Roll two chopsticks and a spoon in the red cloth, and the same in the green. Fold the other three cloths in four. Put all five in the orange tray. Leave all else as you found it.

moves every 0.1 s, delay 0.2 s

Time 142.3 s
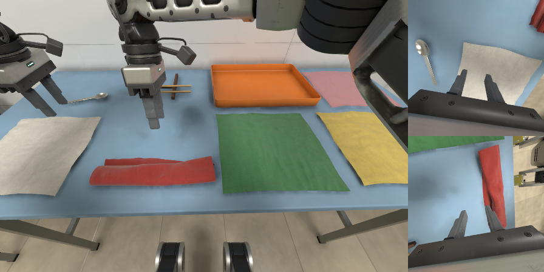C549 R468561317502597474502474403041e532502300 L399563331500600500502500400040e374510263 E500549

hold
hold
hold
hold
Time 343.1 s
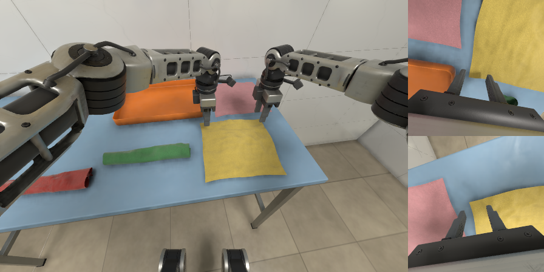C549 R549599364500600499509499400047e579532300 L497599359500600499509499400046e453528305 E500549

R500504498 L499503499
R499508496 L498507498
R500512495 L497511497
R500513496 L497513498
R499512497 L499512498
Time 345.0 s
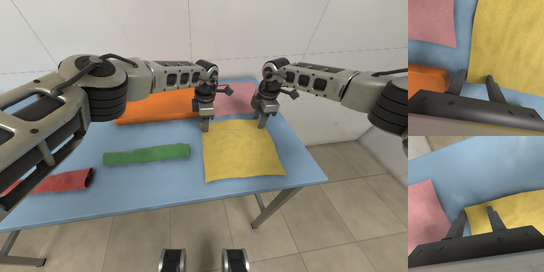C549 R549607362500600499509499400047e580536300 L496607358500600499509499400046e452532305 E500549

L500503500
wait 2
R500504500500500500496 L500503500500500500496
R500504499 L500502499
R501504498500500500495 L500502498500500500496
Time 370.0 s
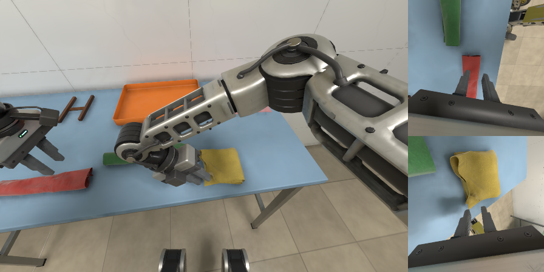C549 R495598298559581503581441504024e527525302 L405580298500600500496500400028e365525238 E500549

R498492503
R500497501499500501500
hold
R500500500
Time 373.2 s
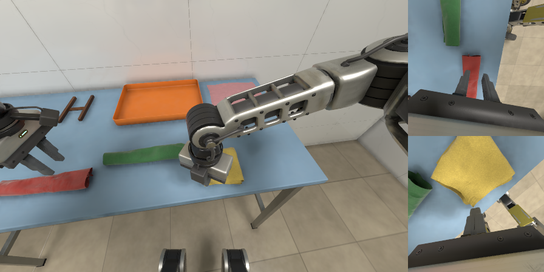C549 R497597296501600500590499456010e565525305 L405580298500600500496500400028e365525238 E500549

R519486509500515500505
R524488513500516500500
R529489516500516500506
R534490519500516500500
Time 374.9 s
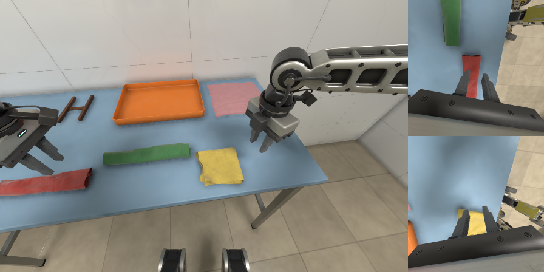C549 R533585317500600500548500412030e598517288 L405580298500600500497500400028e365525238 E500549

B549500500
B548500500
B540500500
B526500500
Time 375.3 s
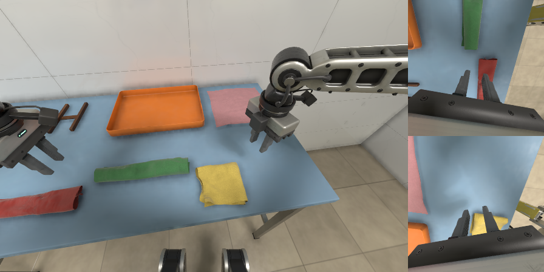C549 R533585317500600500548500412030e598517285 L405580298500600500496500400028e365525235 E500549

hold
hold
hold
hold
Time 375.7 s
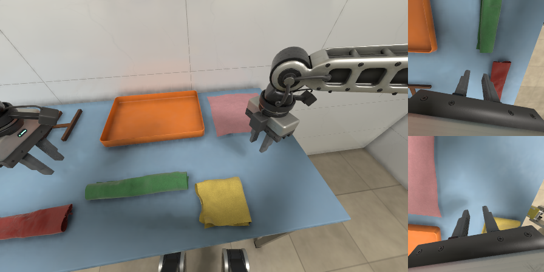C549 R533585317500600500548500412030e598518288 L405580298500600500497500400028e365525238 E500549

hold
hold
R504500504500501500500 L511500505500499500500
R508500509500502500503 L524500510500499500503
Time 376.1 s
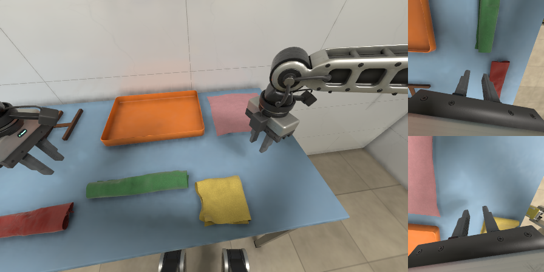C549 R533585317500600500548500412030e598517288 L405580298500600500496500400028e365525238 E500549

R513501515500504500500 L536500515500498500500
R515501517500504500504 L544501519500497500504
R516501518500504500500 L547501521500497500500
R515501518500505500505 L547501521500497500500e522482550
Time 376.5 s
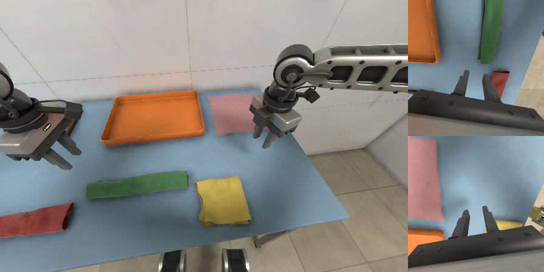C549 R538585323500600500544500410030e600518287 L419580304500600499500499400033e368520253 E500549

R515501518500505500500 L546502520500497500500
R515501518500504500500 L546502521501497500503
R514502518500505500500 L546503521501497499500
R513502517500505500503 L545503520500497499500
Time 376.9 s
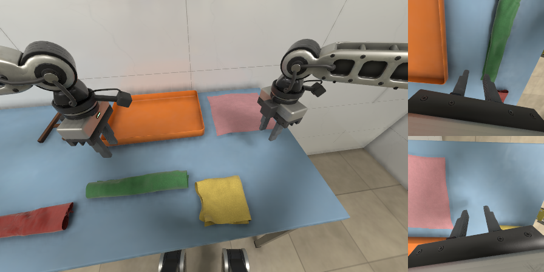C549 R544585330500600500538500408035e600519287 L436581312499600499503499400036e376514270 E500549

R513502516501504500500 L544503520500497499500
R513502516501504500500 L543503521501497500504e538495532
R512502516500505500500 L543503520501498500500
R511502516500505500503 L542503520500498500500
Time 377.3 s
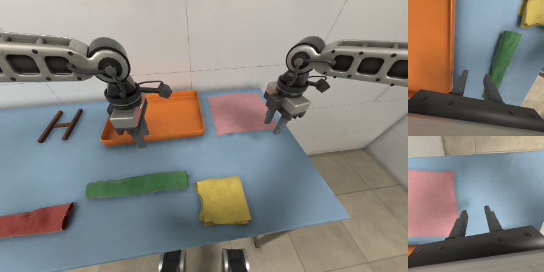C549 R550586337500600500532500405038e601520287 L456582321500600499508499400040e391512287 E500549

R511503516500504500500 L543504521500498499500
R511503516500503500500 L545503522501498499503
R512503515500503500500 L546504523
R512504515500504500503 L547505524
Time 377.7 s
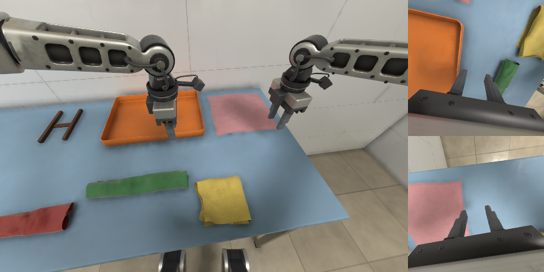C549 R555587345500600500525500403041e599521288 L477584331500600500512500401043e413513300 E500549

R511505515500504500500 L546506523500499500500
R510506515501503500500 L544507523
R509506514501503500500 L540507521501499500500
R508507513500504499500 L535508519501499500503
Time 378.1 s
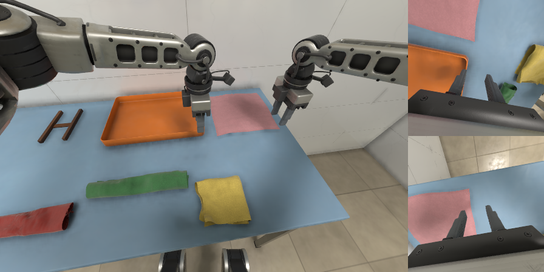C549 R560589351500600500520500402044e597523290 L497586341500600499513499401043e435518306 E500549

R505508512500503499500 L527510516
R502509510501502500503 L519512513
R500512509 L512517512
R499515508501501500500 L508521511502500500500
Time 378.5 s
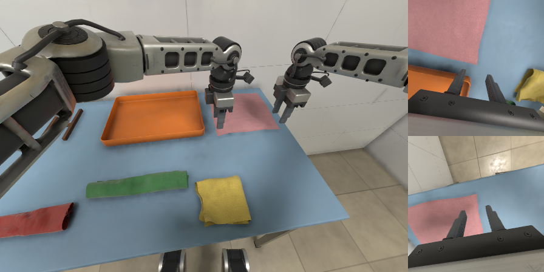C549 R562593356500600500515500401047e594525292 L509590347500600499514499401046e452523305 E500549

R499514507 L503520508
R499510504 L501514505
R500505502 L499507503
R500502501 L500503501
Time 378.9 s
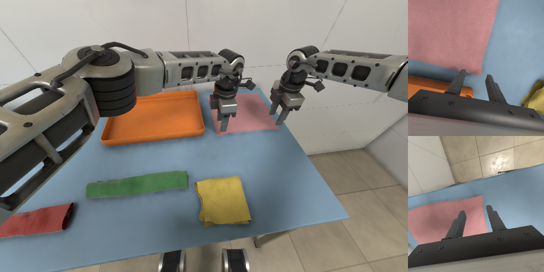C549 R562598359500600501515501401047e591527294 L511598350500600501514501401046e457528304 E500549

hold
hold
R501504499 L500504500
R502508499 L500508500
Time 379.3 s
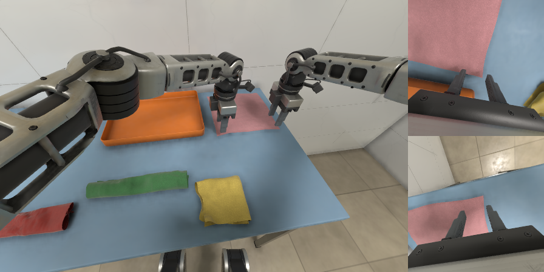C549 R562599359500600501515501401047e591528294 L511599351500600501514501401046e458530304 E500549

R503512499 L500511500
R502512499 L501512500
R501511499 L501512500
R500509500 L500510500
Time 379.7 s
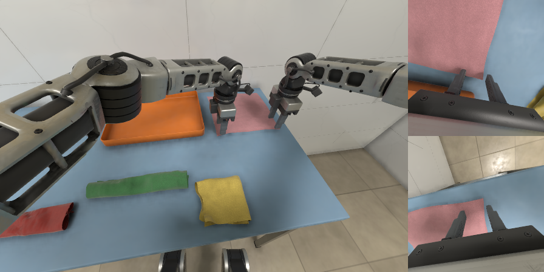C549 R563603359500600501515501401047e591529294 L511602351500600501514501401046e459531304 E500549

R500507500 L500506500
R500504500 L500504500
hold
hold
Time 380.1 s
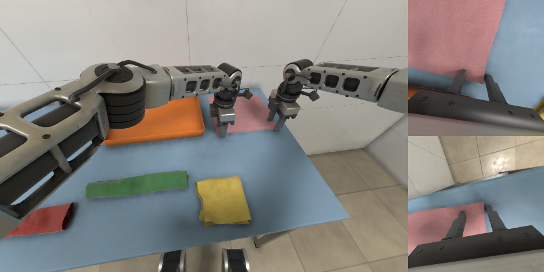C549 R563606359500600501515501401047e591531294 L512606351500600501514501401046e460534303 E500549

hold
R500501500 L500500500
L500501500
R500502500
R500502500 L500501500
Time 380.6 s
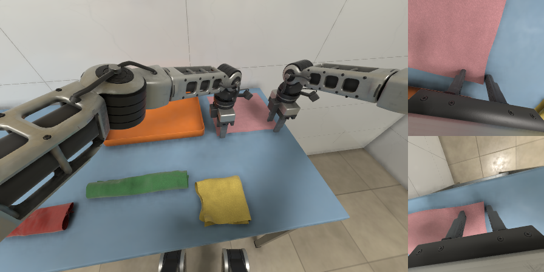C549 R563607359500600501515501401047e591532294 L511606351500600501514501401046e460534303 E500549

R500502500 L500502500
hold
R500503500
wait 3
R500503500500500500496 L500502501500500500496
R500503501 L500502502
R500502502499500500493 L500502502500500500493
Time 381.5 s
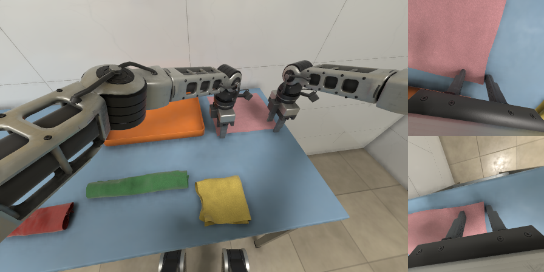C549 R563607359500600502514502401047e591532294 L511607351500600501514502401046e460534303 E500549

R500503502 L500502502
R499503502499500500495 L499502502499500500496
R499503502 L499502502
R500503502500500500497 L499502502499500500496
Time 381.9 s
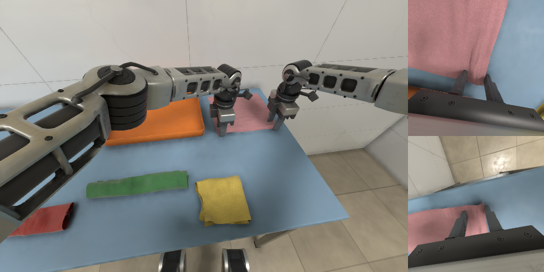C549 R563607360500600502514502401039e590532295 L511607352500600502514502401037e461535303 E500549

R500503502 L500503503
R500503502499500500496 L500503503500499500497
R500503502 L499502502
R500503502500500500496 L499502502500500500496
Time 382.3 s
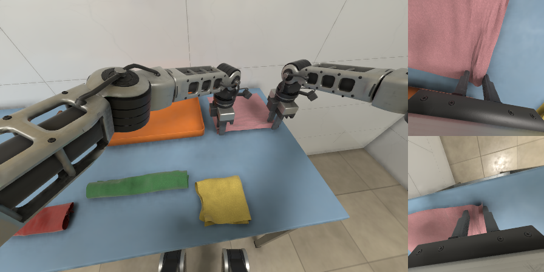C549 R563607361500600502514502401030e589532296 L511607353500600501514501401029e462535302 E500549

R500503502 L499503502
L500503501
R500503501
hold
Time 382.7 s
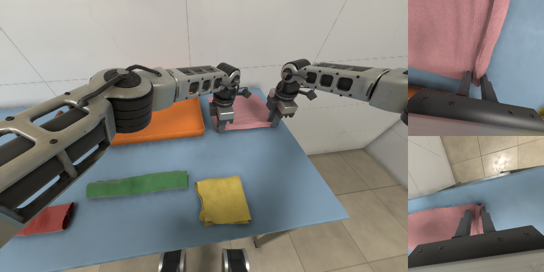C549 R562607362500600502514502401022e588532296 L511607354500600502515502401021e463535302 E500549

hold
hold
R500503500499500500495 L500503501499500500495
R500503501 L500503502
R500502502499500500494 L499503502499500500494
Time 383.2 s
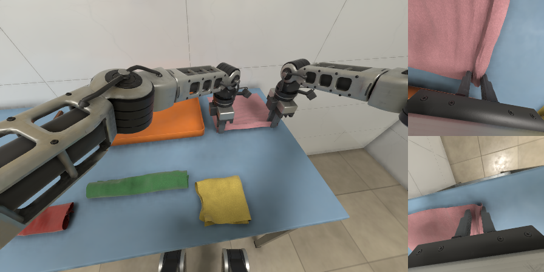C549 R562607362500600502514502401022e588533296 L511607354500600502515502401022e463535302 E500549

R500502502 L499503502500500500496
R500503502500499500496 L500503502500500500495
R500503502 L500503502
R500503503500500500497 L500503502499500500497
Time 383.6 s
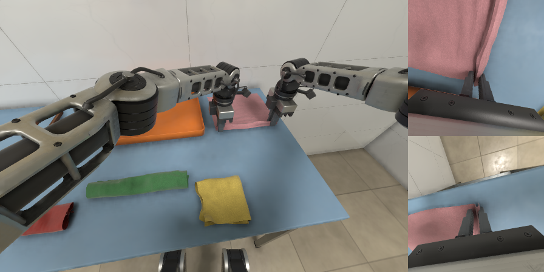C549 R562607363500600501514501401013e586533297 L511607355500600501515501401012e465536301 E500549

R500503503 L499503503
R500503502499500500497 L499503503500500500497
hold
hold
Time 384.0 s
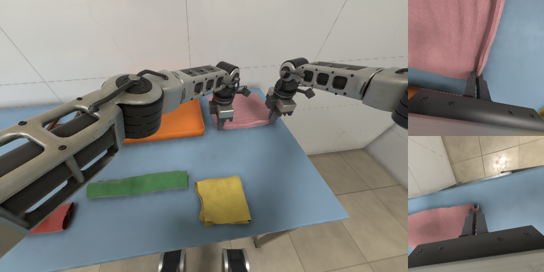C549 R562607364500600502515502401004e586533297 L511607356500600501515501401004e467537300 E500549

R501504500
hold
R501504500500500500504 L500503501500500500504
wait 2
R501503500 L499503500
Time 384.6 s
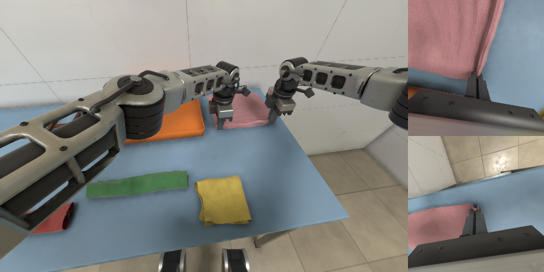C549 R562607364500600502515502401003e585533298 L511607357500600502514502401002e468537300 E500549

hold
hold
R501500499499500500500 L500499500499500500500
R501495499 L500494499
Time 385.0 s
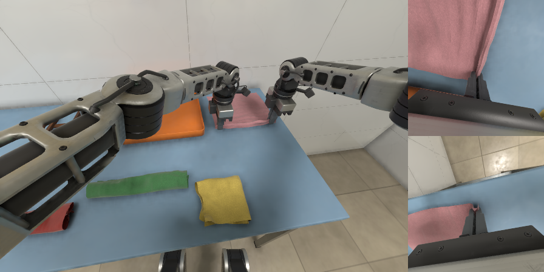C549 R562606364500600502515502401003e585533298 L511607357500600502514502401002e467537300 E500549

R501488497499500500500 L500487497
R501483494 L500481494
R501479488501500500500 L500479489501499500500
R500478483503500501500 L500478483502499500500
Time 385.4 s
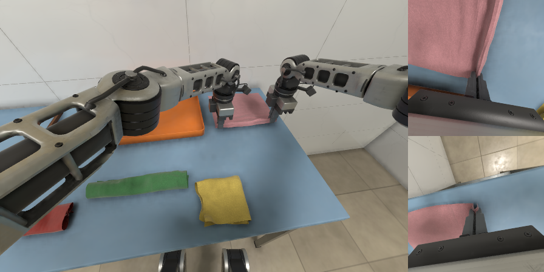C549 R562604363500600501515501401002e586532297 L511604356500600501514501401002e465535301 E500549

R500479478504500501500 L499478477503500500500
R500481474503500501500 L500481473503500500500
R500486472503500500500 L500486472503500501500
R500490472503500500500 L500491471503500501500
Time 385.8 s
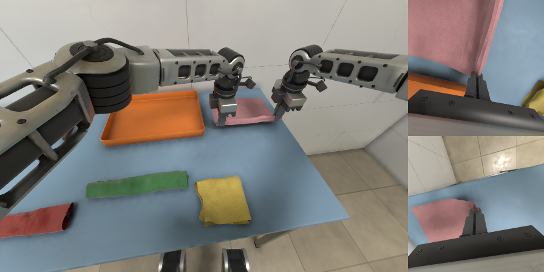C549 R562594355499600505515505401002e598525289 L511594348500600505515505401002e451523306 E500549

R500493470502500501500 L499493469
R499494468502500501500 L499494468502501500500
R499495467502500500500 L499495467503501501500
R500496467502500500500 L499496467502500501500
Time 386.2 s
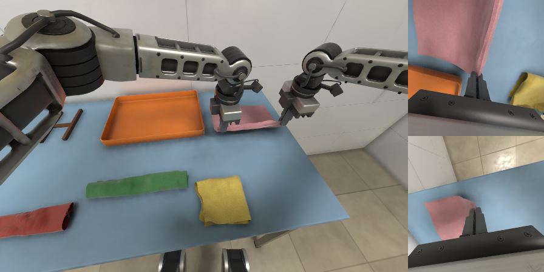C549 R562590343498600510515510402002e608523280 L511589335499600509515509402002e444517306 E500549

R500498469502500500500 L500497469502500500500
R500499470 L500499470501500500500
R500499471e511498482 L500500471
R500500472e510499483 L500499472
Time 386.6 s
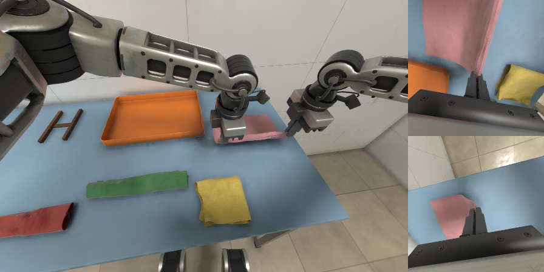C549 R562588330498599513515513402002e613523272 L510588323499599513515513402002e442514305 E500549

R500500473e509499483 L500499472
R500500473 L500500473
R500500474 L500500474
R500500476 L500500476
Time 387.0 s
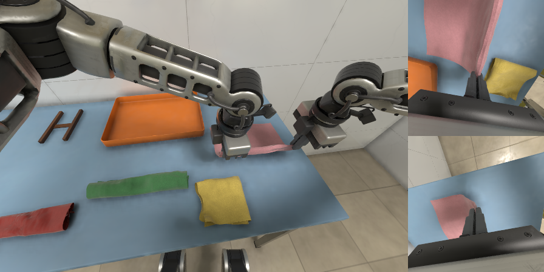C549 R562588317498599513515513402002e618523263 L510588309498599513515513402002e442511305 E500549

R500500481 L500500481e504495499
R500500487 L500500487e504495499
R500500493
L500501498
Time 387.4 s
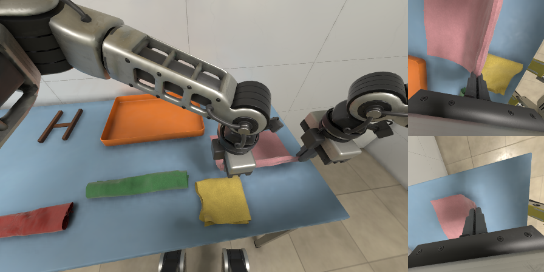C549 R562588307498599513515513402002e620523258 L510587300498599513514513402002e444509305 E500549

hold
hold
R500500496 L501500496
R501500492 L501500492
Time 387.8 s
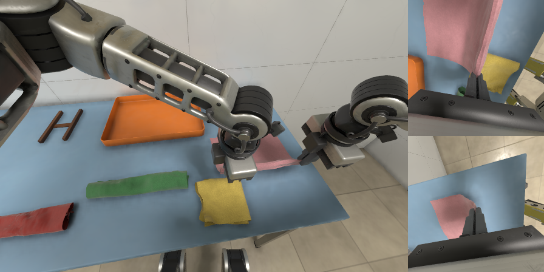C549 R562588306498599513515513402002e621524257 L510588299498599513515513402002e444510305 E500549

R502500493 L501499493499500500500
R501500498497500500500 L501499498497500500500
R501498510492500499500 L500498512493500499500
R500496522488500498500 L498496525488500498500
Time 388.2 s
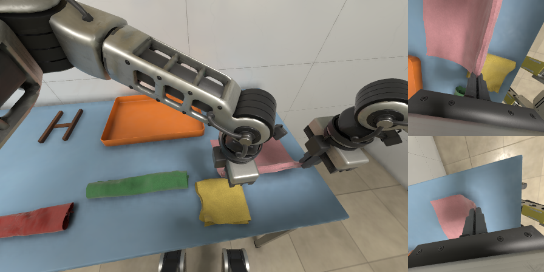C549 R562588304498599513515513402002e621524255 L511588296498599512514512402002e445509305 E500549

R499495531486500498500 L497496534485500497500
R498497533485500498500 L497498535485500498500
R497503532485500497500 L496503533485500498500
R497508530485500497500 L496508531484500498500
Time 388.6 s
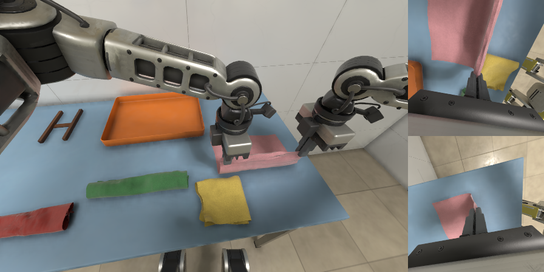C549 R562586314500600494515494401002e616522267 L510586307501600494515494401002e440514306 E500549

R496512528485500497500 L495512529484500497500
R497514526485501497500 L496514526485500498500
R497517524487501498500 L496517523487500498500
R498519521489500498500 L497519521489500498500
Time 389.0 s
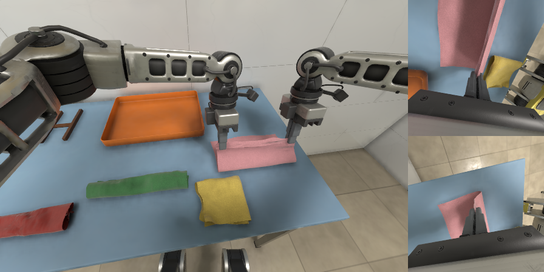C549 R560591327505595468514468406002e600524288 L508591321505595468514467406002e442526306 E500549

R499520518490500498500 L498520518491500499500
R499520515492500498500 L498519515493500499500
R499518512496500499500 L498517511496500499500
R499515509 L498515509
